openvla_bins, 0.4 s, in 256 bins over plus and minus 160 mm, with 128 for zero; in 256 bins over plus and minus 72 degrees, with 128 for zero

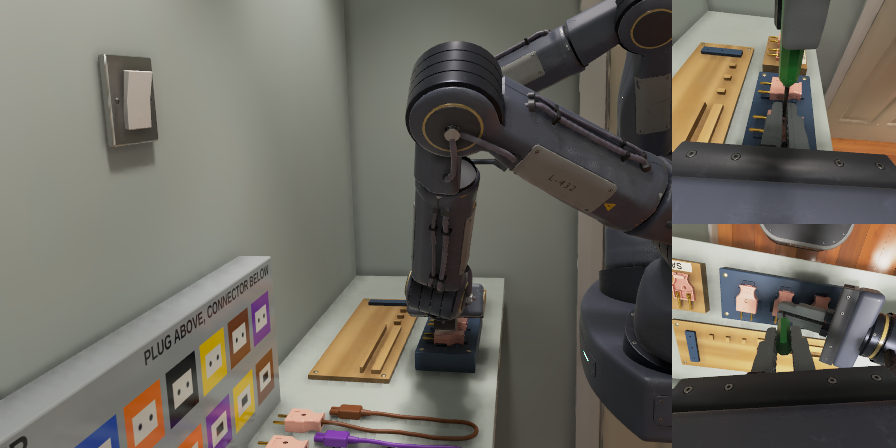R 185 45 1137, 5 98 18, -1 18 -98, 15. L 189 137 1150, 24 22 94, 97 -1 -24, 4. Base. Camera 417, -5 -98 -18

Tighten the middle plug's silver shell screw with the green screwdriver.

129 128 128 128 119 126 69 128 129 128 128 128 128 14 128 128 128
